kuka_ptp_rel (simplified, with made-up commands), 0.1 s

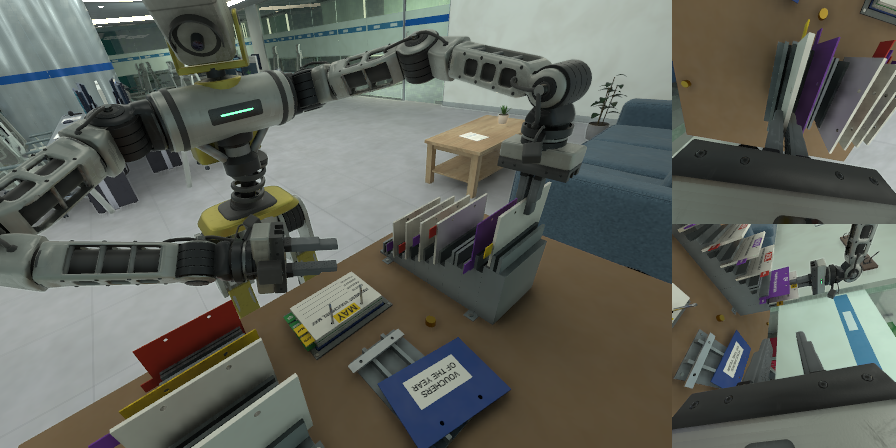R joints 70 53 -99 116 -75 -11 -127, 455 -21 235, 49 86 -13, 5 12 99, 34. L joints 105 31 -124 46 -63 81 -80, 592 332 234, -1 1 -100, -100 -1 1, 5. Torso joints 469. Base. Camera 795 -216 544, -71 45 -54, 59 80 -11

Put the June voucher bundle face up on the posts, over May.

R: PTP_REL {A1 -2.12, A2 -0.36, A3 0.26, A4 0.71, A5 -3.10, A6 -2.46, A7 -0.89}
R: GRIP(37.5)
L: PTP_REL {A1 1.35, A2 -0.25, A3 0.37, A4 -0.69, A5 0.10, A6 1.87, A7 -0.30}
L: GRIP(0.0)
